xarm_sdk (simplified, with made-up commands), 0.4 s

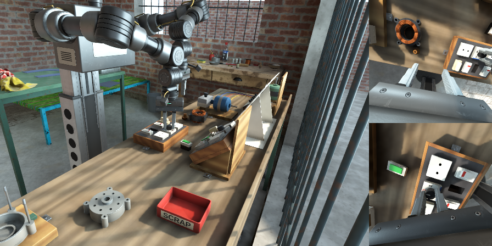R 523 -82 69, 1 0 -100, -86 -51 -1, 22. L 464 100 158, 0 0 -100, 0 -100 0, 60. Base. Camera 978 -828 457, -42 82 -39, 88 48 6
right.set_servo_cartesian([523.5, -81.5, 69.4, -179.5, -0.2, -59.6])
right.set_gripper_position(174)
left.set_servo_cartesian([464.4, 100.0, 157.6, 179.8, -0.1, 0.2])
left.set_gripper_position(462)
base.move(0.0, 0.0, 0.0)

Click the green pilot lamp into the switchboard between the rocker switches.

right.set_servo_cartesian([523.5, -82.3, 72.2, -179.4, -0.2, -59.1])
right.set_gripper_position(290)
left.set_servo_cartesian([464.5, 100.0, 157.5, 179.8, -0.1, 0.2])
base.move(0.1, 0.0, 0.0)
